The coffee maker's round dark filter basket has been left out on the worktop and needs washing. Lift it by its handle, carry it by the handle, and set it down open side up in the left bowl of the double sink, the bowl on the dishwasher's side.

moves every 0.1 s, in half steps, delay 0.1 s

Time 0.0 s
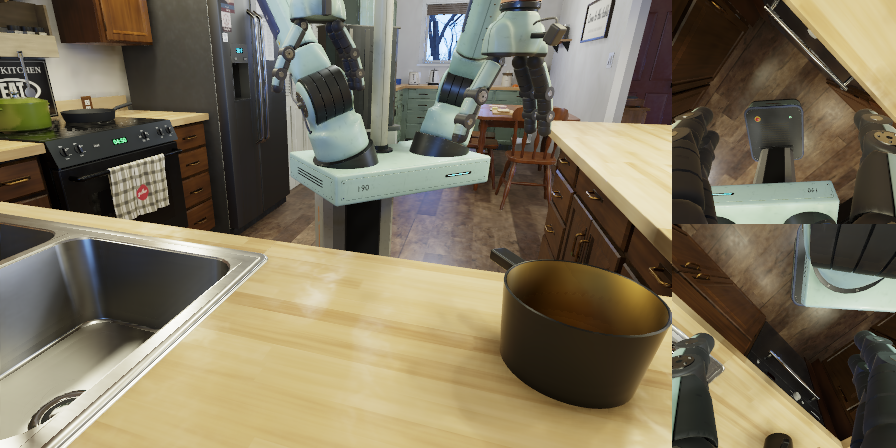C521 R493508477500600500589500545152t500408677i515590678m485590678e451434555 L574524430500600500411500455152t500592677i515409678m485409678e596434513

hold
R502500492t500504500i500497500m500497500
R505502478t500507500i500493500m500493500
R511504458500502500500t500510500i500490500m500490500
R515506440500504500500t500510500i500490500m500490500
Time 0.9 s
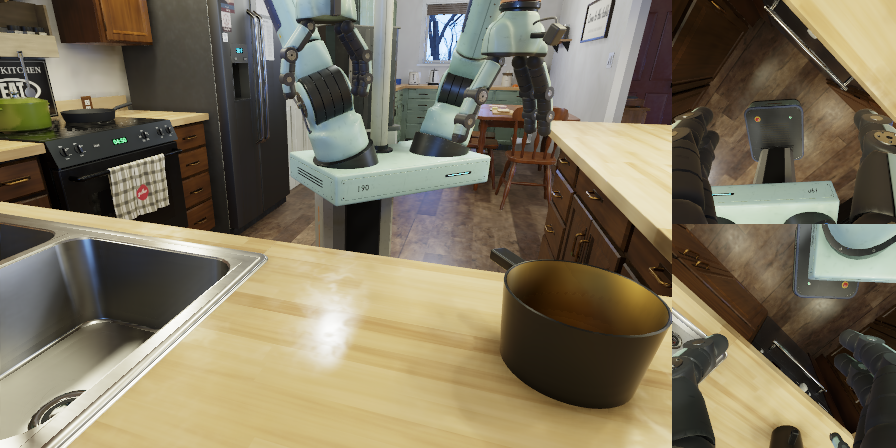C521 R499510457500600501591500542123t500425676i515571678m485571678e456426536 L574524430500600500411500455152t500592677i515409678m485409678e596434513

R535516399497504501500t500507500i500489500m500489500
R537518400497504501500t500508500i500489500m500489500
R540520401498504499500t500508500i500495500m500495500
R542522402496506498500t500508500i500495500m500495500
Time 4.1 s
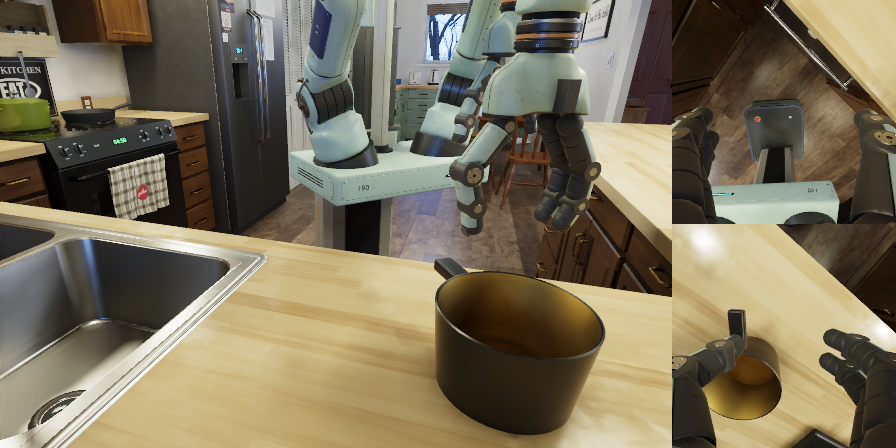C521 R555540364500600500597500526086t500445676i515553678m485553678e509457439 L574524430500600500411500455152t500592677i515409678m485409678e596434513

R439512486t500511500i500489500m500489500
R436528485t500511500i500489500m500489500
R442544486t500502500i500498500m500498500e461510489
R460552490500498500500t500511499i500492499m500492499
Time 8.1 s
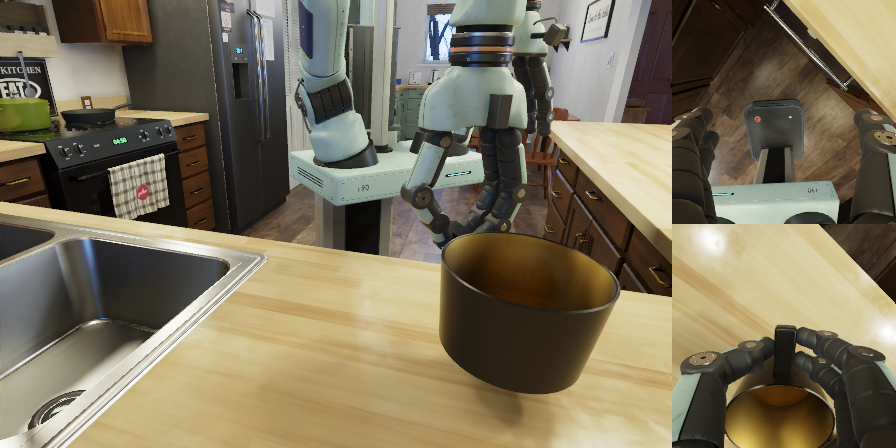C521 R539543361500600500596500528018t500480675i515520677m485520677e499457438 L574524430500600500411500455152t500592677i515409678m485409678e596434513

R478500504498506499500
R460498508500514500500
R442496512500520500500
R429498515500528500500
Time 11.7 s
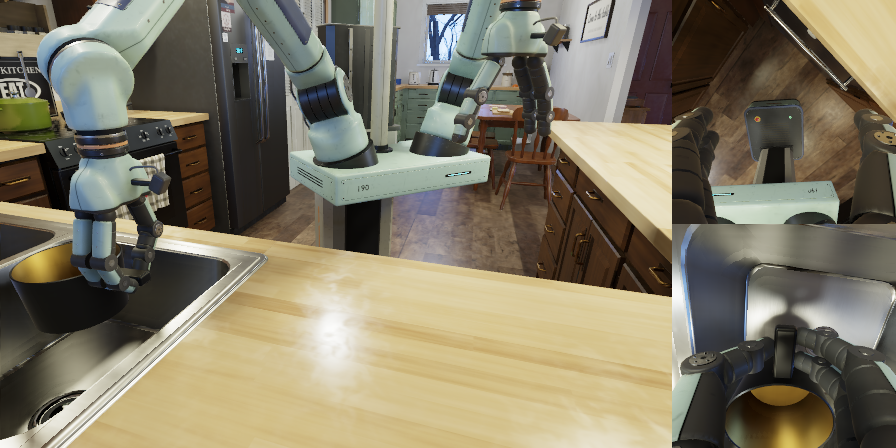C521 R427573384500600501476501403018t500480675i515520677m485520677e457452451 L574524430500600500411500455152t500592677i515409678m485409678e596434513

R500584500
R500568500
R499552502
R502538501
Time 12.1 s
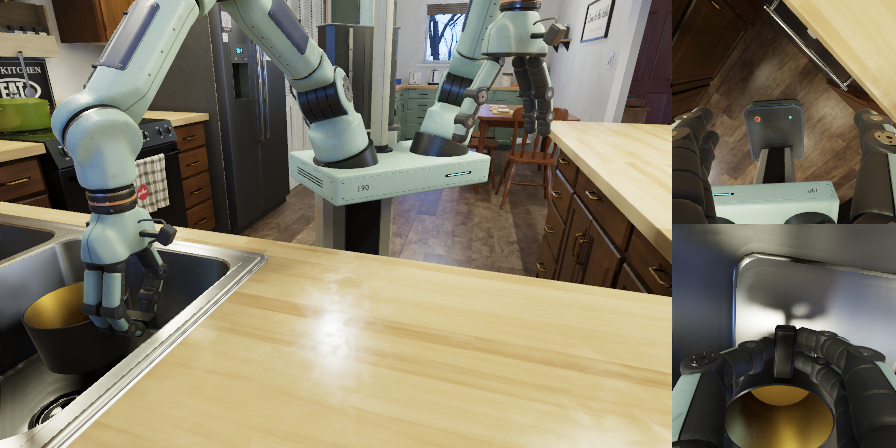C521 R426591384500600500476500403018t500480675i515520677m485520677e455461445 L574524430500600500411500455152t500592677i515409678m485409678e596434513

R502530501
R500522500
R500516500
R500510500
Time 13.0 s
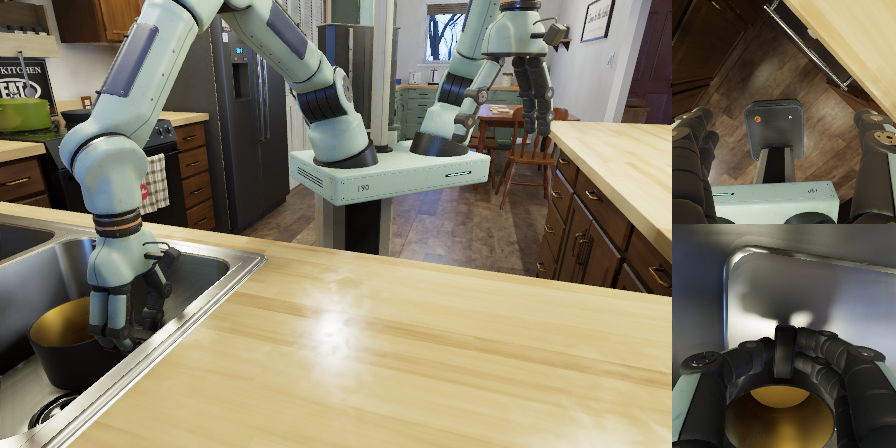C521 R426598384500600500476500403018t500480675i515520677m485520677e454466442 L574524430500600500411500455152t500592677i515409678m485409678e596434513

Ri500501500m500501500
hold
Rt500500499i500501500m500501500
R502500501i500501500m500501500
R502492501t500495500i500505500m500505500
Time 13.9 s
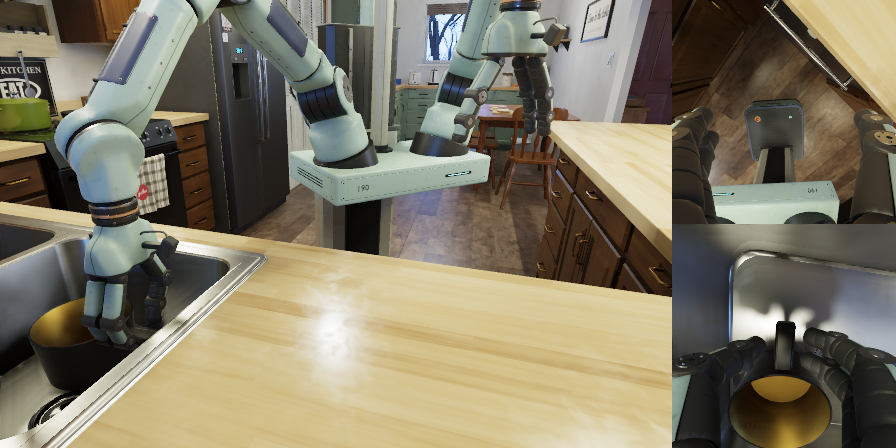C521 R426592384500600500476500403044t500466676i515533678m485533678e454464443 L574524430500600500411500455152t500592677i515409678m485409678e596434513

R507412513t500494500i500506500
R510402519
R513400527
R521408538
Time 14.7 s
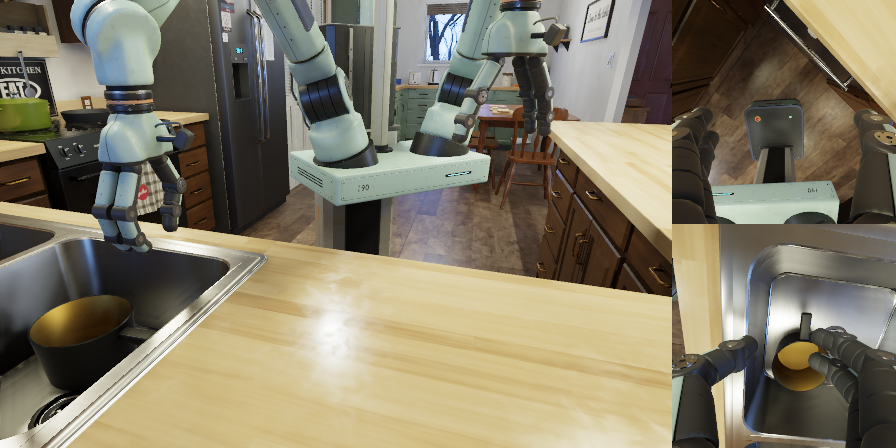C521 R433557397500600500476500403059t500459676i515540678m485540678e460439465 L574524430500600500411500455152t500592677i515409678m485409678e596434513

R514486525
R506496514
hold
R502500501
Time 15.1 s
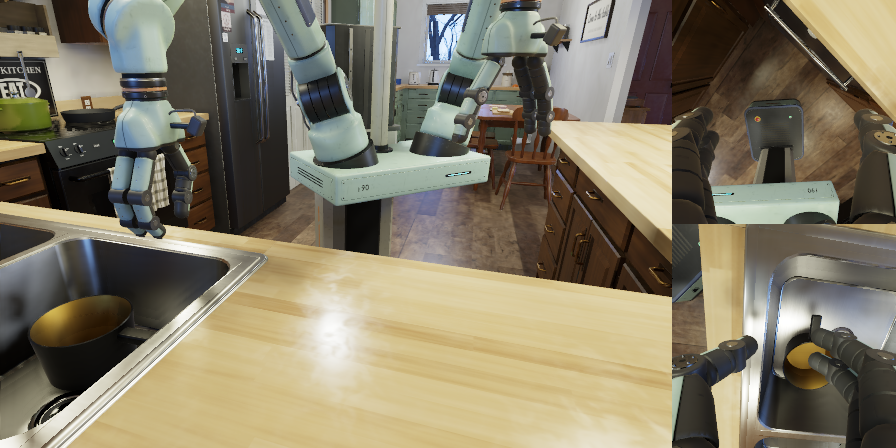C521 R435555402500600500476500403059t500459676i515540678m485540678e460435471 L574524430500600500411500455152t500592677i515409678m485409678e596434513

hold
hold
hold
hold
hold
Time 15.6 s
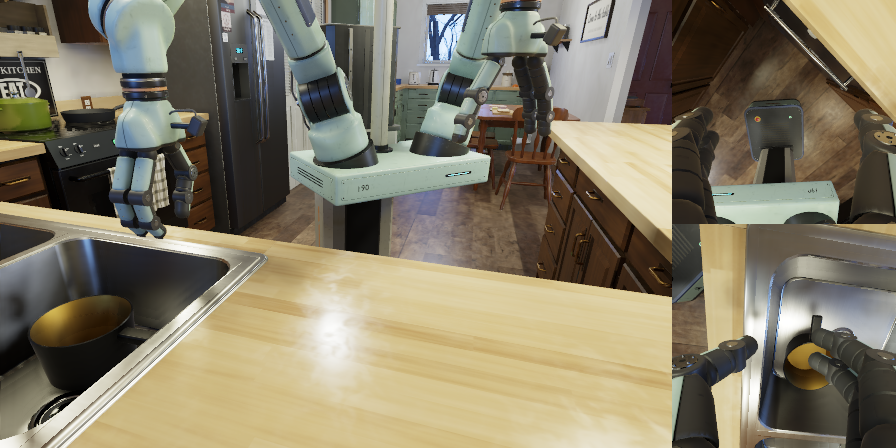C521 R435555402500600500476500403059t500459676i515540678m485540678e460435471 L574524430500600500411500455152t500592677i515409678m485409678e596434513

hold
hold
hold
hold
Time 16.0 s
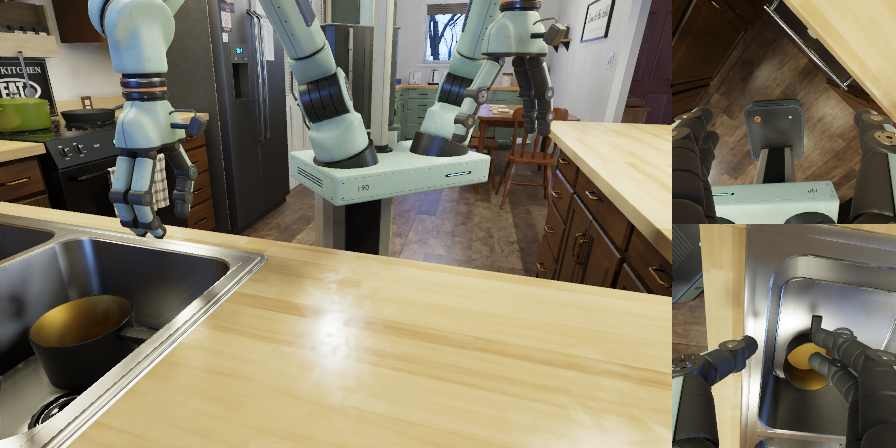C521 R435555402500600500476500403059t500459676i515540678m485540678e460435471 L574524430500600500411500455152t500592677i515409678m485409678e596434513

done
